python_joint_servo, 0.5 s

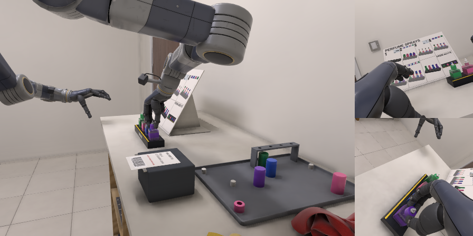R joints 59 73 -105 93 91 -43 -33, 474 -165 920, -1 0 -100, 49 87 0, 14, tips 14 32 124, 24 61 125, 6 61 125, -10 43 56, -22 42 51. L joints 16 43 25 35 65 -91 -84, 604 198 929, 16 -73 -66, -57 48 -66, 96, tips 15 12 123, 21 -106 124, 4 -106 125, -13 -107 122, -28 -104 102. Torso joints 654. Base. Camera -263 -584 1149, 89 39 -24, 41 -91 1
right.servo_j([1.028, 1.276, -1.834, 1.620, 1.597, -0.759, -0.568])
right.gripper.move(0.014)
right.move_thumb(0.014, 0.032, 0.124)
right.move_index(0.024, 0.061, 0.125)
right.move_middle(0.006, 0.061, 0.125)
right.move_ring(-0.010, 0.043, 0.056)
right.move_little(-0.022, 0.042, 0.051)
left.servo_j([0.282, 0.749, 0.440, 0.612, 1.131, -1.582, -1.470])
left.gripper.move(0.096)
left.move_thumb(0.015, 0.012, 0.123)
left.move_index(0.021, -0.106, 0.124)
left.move_middle(0.004, -0.106, 0.125)
left.move_ring(-0.013, -0.107, 0.122)
left.move_little(-0.028, -0.104, 0.102)
torso.move(0.654)
base.move(0.000, 0.000, 0.000)

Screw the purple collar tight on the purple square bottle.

right.servo_j([1.091, 0.993, -1.770, 1.872, 0.598, -1.029, 0.646])
right.gripper.move(0.000)
right.move_thumb(0.017, 0.045, 0.120)
right.move_index(0.023, 0.055, 0.123)
right.move_middle(0.006, 0.056, 0.122)
right.move_ring(-0.010, 0.042, 0.056)
left.servo_j([0.284, 0.751, 0.440, 0.607, 1.130, -1.581, -1.472])
